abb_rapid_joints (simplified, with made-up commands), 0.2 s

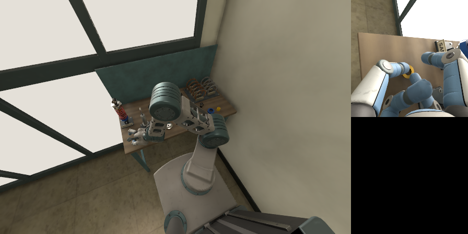R joints 45 -112 40 133 20 -36 118, 441 249 19, 52 51 -69, 70 -72 0, 8, tips 0 -13 159, 43 0 158, 0 14 156, 24 0 98. Torso joints 573. Base. Camera 8 135 750, 54 -23 -81, -39 -92 0
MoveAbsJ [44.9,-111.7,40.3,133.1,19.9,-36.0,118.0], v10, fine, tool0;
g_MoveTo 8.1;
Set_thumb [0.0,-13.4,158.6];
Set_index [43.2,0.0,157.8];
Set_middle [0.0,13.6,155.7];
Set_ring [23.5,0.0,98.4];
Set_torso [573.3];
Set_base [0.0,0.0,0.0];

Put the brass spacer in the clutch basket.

MoveAbsJ [45.9,-113.2,35.7,135.5,20.5,-33.2,118.8], v100, fine, tool0;
g_MoveTo 0.0;
Set_thumb [0.0,2.6,149.9];
Set_index [43.2,0.0,157.7];
Set_middle [0.0,-4.6,144.8];
Set_ring [23.4,0.0,99.0];
Set_base [-0.2,0.0,0.0];
